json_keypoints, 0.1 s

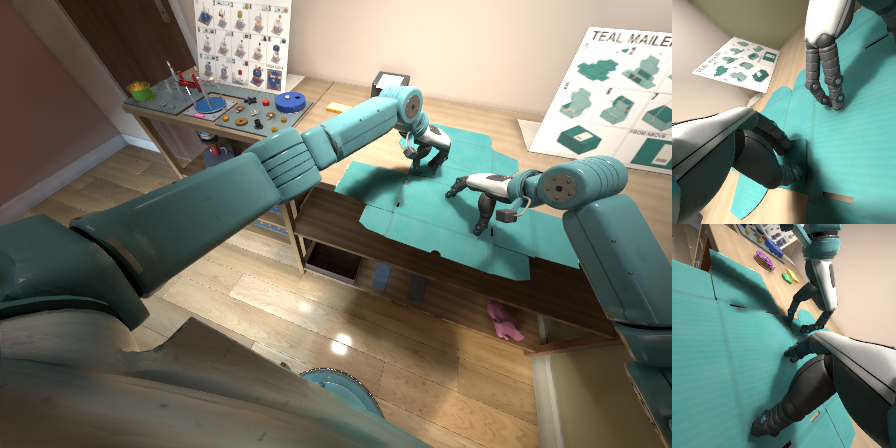R 617 -114 815, 2 1 -100, 79 61 3, 96, tips 16 -10 123, 21 106 124, 4 107 125. L 731 1 825, 15 -3 -99, -61 79 -11, 28, tips 15 -25 124, 22 -69 125, 4 -68 125. Base. Camera 186 30 1231, 54 23 -81, 40 -92 0
{"right": {"points": [613.9, -115.8, 935.1, 571.1, -149.9, 813.6, 662.6, -78.8, 816.7], "thumb": [15.6, -10.2, 122.8], "index": [21.2, 105.7, 124.2], "middle": [4.0, 107.0, 125.1]}, "left": {"points": [714.0, 3.6, 943.5, 716.9, 19.5, 822.1, 746.0, -18.4, 827.4], "thumb": [15.1, -25.4, 124.2], "index": [21.6, -68.9, 125.3], "middle": [4.2, -68.0, 125.4]}, "base": [0.0, 0.0, 0.000]}

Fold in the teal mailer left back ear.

{"right": {"points": [613.4, -117.2, 922.1, 574.2, -148.4, 800.8, 658.2, -83.0, 803.6], "thumb": [14.8, -6.3, 123.6], "index": [21.2, 105.6, 124.3], "middle": [4.1, 106.0, 126.0]}, "left": {"points": [715.4, 3.4, 941.6, 718.0, 19.4, 820.3, 747.0, -18.3, 825.5], "thumb": [15.2, -24.7, 124.2], "index": [21.6, -68.1, 125.3]}, "base": [0.1, -0.1, 0.000]}
